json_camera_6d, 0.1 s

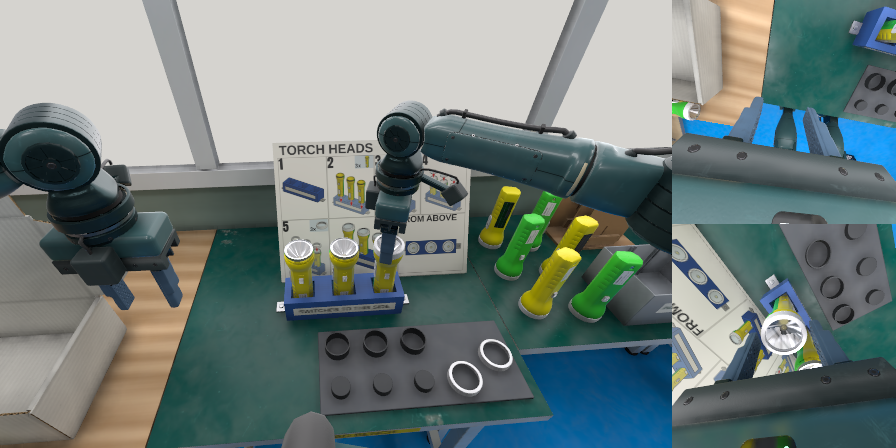R 94 33 554, 1 76 64, -27 62 -74, 63. L -240 94 404, 0 77 64, 100 -4 5, 52. Base. Head -4 40. Camera 553, 0 -77 -64
{"right": {"position": [0.094, 0.033, 0.554], "rotation": [0.964, 0.167, -0.208, -0.267, 0.622, -0.736], "gripper": 0.063}, "left": {"position": [-0.240, 0.094, 0.404], "rotation": [-0.062, -0.640, 0.766, 0.998, -0.043, 0.045], "gripper": 0.052}, "base": [0.000, 0.000, 0.000], "head": [-0.070, 0.699]}

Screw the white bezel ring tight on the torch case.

{"right": {"position": [0.094, 0.033, 0.554], "rotation": [0.982, 0.117, -0.150, -0.190, 0.633, -0.751], "gripper": 0.069}, "left": {"position": [-0.240, 0.094, 0.404], "rotation": [-0.062, -0.640, 0.766, 0.998, -0.043, 0.045], "gripper": 0.052}, "base": [0.000, 0.000, 0.000], "head": [-0.068, 0.699]}
